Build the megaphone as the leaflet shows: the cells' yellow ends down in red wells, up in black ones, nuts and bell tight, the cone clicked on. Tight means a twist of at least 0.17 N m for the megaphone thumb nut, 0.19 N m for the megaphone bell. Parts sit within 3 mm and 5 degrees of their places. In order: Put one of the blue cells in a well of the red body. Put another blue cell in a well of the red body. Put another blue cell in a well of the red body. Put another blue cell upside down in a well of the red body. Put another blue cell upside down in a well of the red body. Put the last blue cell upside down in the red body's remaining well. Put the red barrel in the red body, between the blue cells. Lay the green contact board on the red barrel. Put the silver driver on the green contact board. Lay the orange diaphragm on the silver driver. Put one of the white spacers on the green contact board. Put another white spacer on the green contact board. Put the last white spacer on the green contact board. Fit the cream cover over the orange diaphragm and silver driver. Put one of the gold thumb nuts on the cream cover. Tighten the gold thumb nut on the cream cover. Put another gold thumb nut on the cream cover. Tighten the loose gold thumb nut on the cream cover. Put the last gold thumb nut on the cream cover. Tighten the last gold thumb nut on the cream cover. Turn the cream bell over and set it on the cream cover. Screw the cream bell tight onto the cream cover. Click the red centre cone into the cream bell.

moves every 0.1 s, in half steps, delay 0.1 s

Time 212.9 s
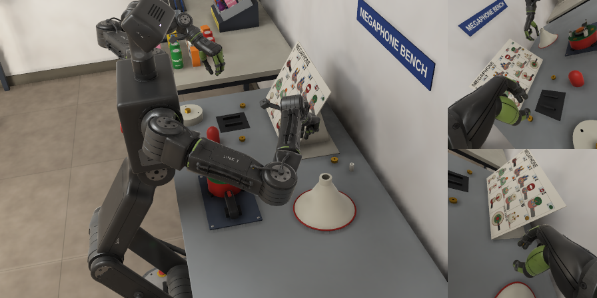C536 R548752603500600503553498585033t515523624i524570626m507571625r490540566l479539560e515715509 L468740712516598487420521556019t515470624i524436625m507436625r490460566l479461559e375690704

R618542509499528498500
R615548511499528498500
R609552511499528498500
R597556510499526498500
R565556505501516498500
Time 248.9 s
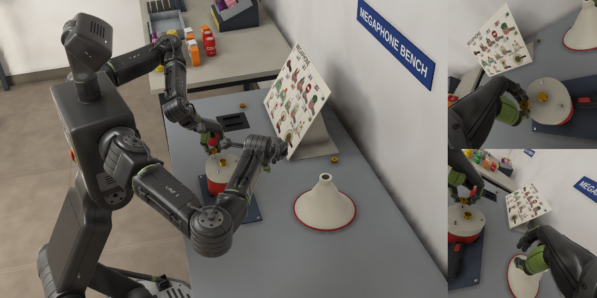C536 R513739559508597521532478592019t515530624i524564625m506564625r490540566l479539559e474703457 L468755603500600500419500442016t514471624i524440625m506439625r490457556l478458551e434691661

Lm500504498
L498498499
hold
hold
hold
hold
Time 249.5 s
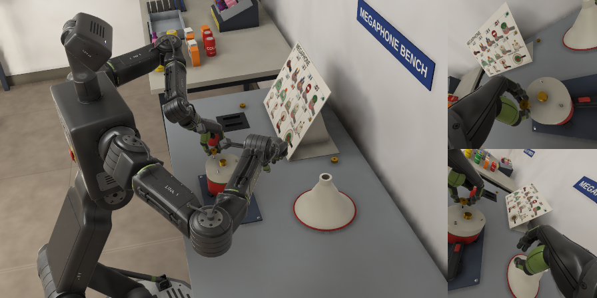C536 R513739559507597521533478592019t515530624i524564625m506564625r490540566l479539559e474703457 L468755603500600501419500442016t514471624i524440626m506439625r490457556l478458551e434691661

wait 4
L497498503
hold
hold
hold
L498500501
L497504503
L497508503498500499500
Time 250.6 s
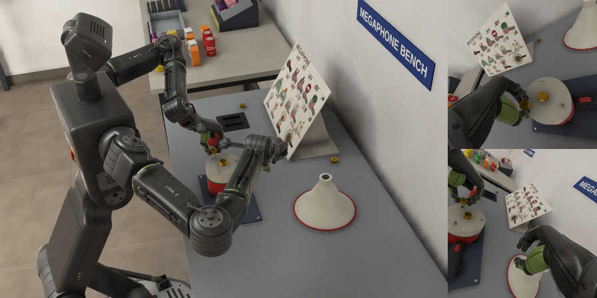C536 R513739559508597521532478592019t515530624i524564625m506564625r490540566l479539559e474703457 L468756603500600501419500442016t514471624i524440626m506439625r490457556l478458551e434691662

L497510503
L497508503e501498498
L498508501
L498508499
L498510501499500502500
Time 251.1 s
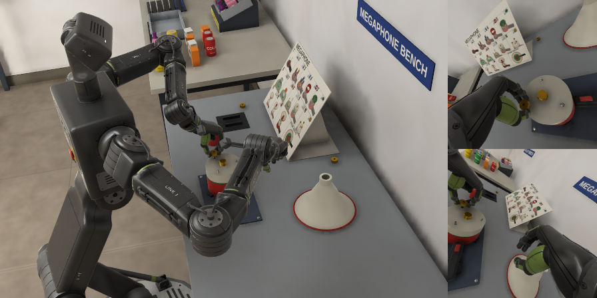C536 R513739559508597521532478592019t515530624i524564625m506564625r490540566l479539559e474703457 L468759604500600500419500442016t514471624i524440626m506439625r490457556l478458551e434692662

L498510501
L498508501
L498498501t502486496i498508497
Lt503485496i498509497m500505499
L498498501
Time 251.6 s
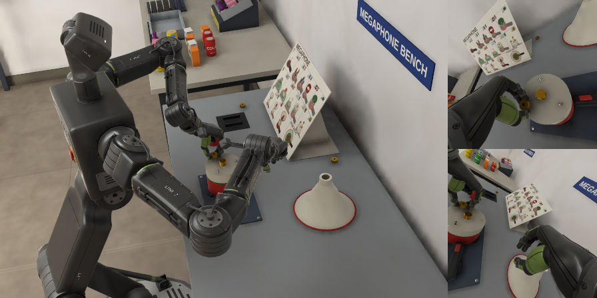C536 R513739559508597521532478592019t515530624i524564625m506564625r490540566l479539559e474703457 L468760604499600500419499442016t514471624i524440626m506439625r490457556l478458551e434693662

hold
hold
hold
L496498501500520500500t503482494i498510496m500506497
L496498501500544500500t503476492i497513496m500509496
L496498501498566499500t502479493i498512496m500507497e455480550
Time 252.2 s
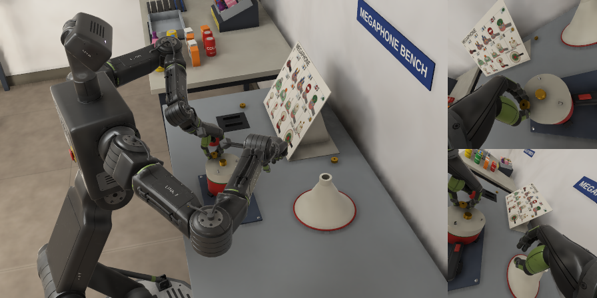C536 R513739559507597521532478592019t515530624i524564625m506564625r490540566l479539559e474703457 L468760604499600500413499451015t515470624i524440626m506439625r490457556l478458551e431691665

L497498503498584499500t502480494
L495500503500600500500t502478492i497514495m500508496e432468558
L496500501500604500500t502475491m500510496
L495500503498596499500t502473489i496516493m499511495e453454529
L495500503498584499500i497517493
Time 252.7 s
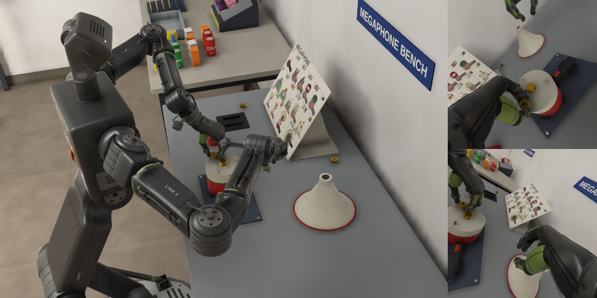C536 R513739559508597521533478592019t515530624i524564625m506564625r490540566l479539559e474703457 L468760603498600501405498532015t515469624i524440626m506439625r490457556l478458551e416682677

L495500503498572499500t502474490
L496498501498556499500m500512495
L497498503500542500500
L499498504500536500500e513474481
L499498502500536500500e499532512
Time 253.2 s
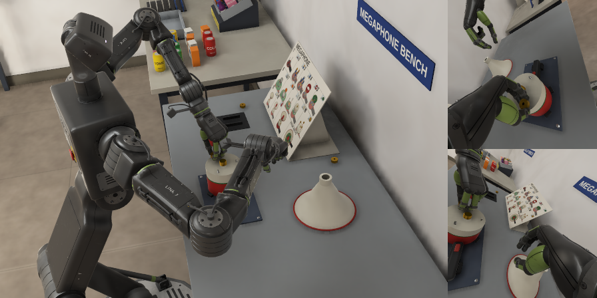C536 R513739559508597521533478592019t515530624i524564625m506564625r490540566l479539559e474703457 L468760604499600501437498578014t514469624i525440626m505439625r490457556l478458551e417668673

L498498501500544500500
L497498503500554500500
L497498503500558500500t503477491i496515494m501511495
L498498501500570500500t503474490i495517494m500512495
L498498501500590500500e537554477
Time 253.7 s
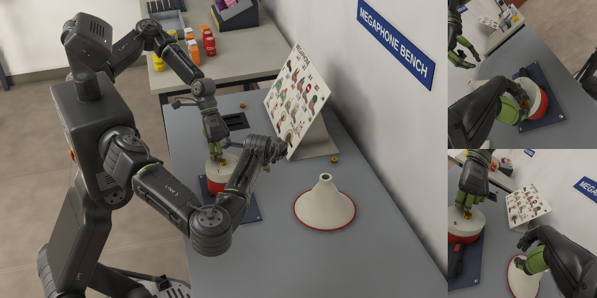C536 R513739559508597521532478592019t515530624i524564625m506564625r490540566l479539559e474703457 L468760604499600501479498598014t514469624i525440626m506439625r490457556l478458551e418687677

L497498503500604500500t503474490
L499498502500610500500i497518493m500512494e568528440
L499500502502610501500
L499500502502610501500e569506421
L498498501502610501500
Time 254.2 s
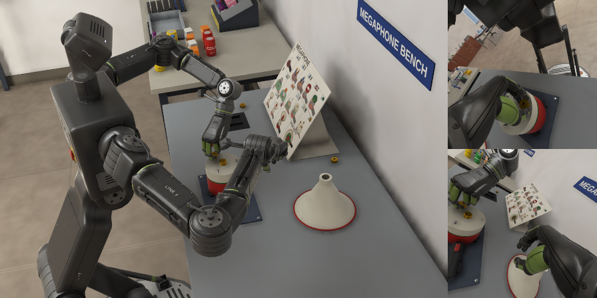C536 R513739559508597521533478592019t515530624i524564625m506564625r490540566l479539559e474703457 L468760604500600500570500572014t514469624i525440626m505439625r490457556l478458551e434694662

L498498501502610499500e552492423
L499498502501610498500
L499498502501610498500e533488439
L499498502502604499500
L499498502502596499500e520482456
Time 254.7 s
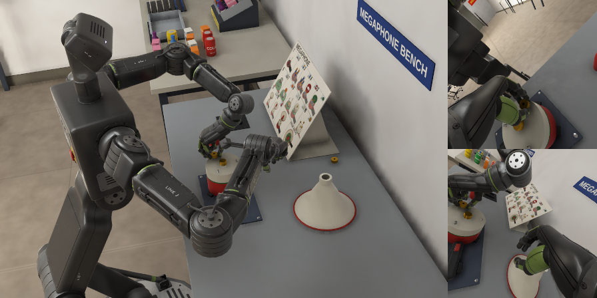C536 R513738559508597521532478592019t515530624i524564625m506564625r490540566l479539559e474703457 L468760604500600499598499478014t514469624i525440626m505439625r490457556l478458551e444692646

L499498502502578499500
L498498501501558498500t503477491i496516493m501511495
L498498501500536500500t504474490i495517493m500512495
L499498502500514500500t503478492i496515494m500510496
L500498500t504475490i496516493m500511495
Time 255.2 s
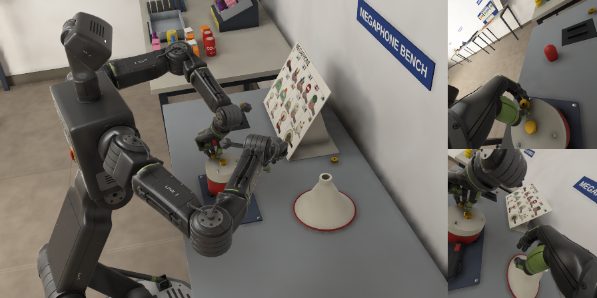C536 R513739559508597521532478592019t515530624i524564625m506564625r490540566l479539559e474703457 L468760604500600500571500430014t514469624i524441626m506439625r490457556l478458551e445689642

L498498499t504482494i498513495m501508497
Lt504480493m500509496
L498496501500494500500t502490497i498507498m500505498
L498494501500488500500t499500500i499500500m499500500
L498490501500472500500t500502500i499498500m500498500
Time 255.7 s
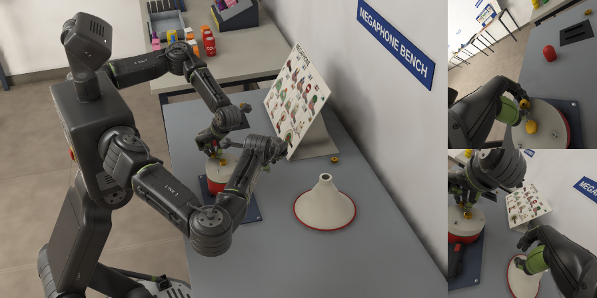C536 R513739559508597521532478592019t515530624i524564625m506564625r490540566l479539559e474703457 L468760604500600500573500431016t513470624i524440626m506438625r490457556l478458551e445689642

L496488501500450500500t500504500i500496500m500496500e498504506
L494492498499426502500t501507500i500491499m500493499r500502502l500501502e494508515
L496496499500406500500t502506500i499491499r500501504l500501503e488514528
L498498501500394500500t502502500i500495499m500497500r500503504l501502506
L498500501498390499500t501499500i500499500r500501506l500501504e472514557
